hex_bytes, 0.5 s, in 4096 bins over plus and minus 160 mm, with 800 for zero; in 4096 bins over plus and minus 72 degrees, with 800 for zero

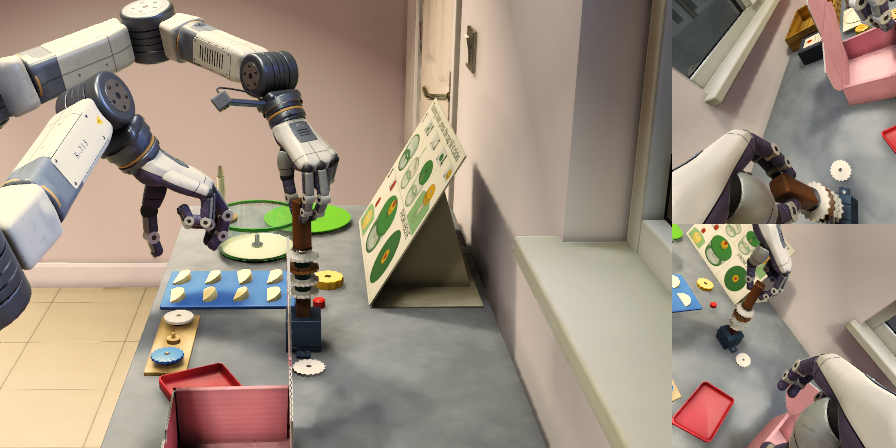R -199 471 1238, 0 100 0, 90 0 44, 58, tips 15 10 124, 24 83 126, 6 83 125, -10 40 66, -21 39 60. L -52 506 1469, 0 100 0, -62 0 79, 18, tips 15 -30 123, 24 -63 125, 6 -63 125, -10 -42 56, -22 -42 51. Base. Camera 736, 0 34 94, 100 0 0

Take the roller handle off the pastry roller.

8008008008008008006418008008008008008008008008008008008008008008008007FD8008007FF304F7A800800800800800800800800800800800800800800800800800800
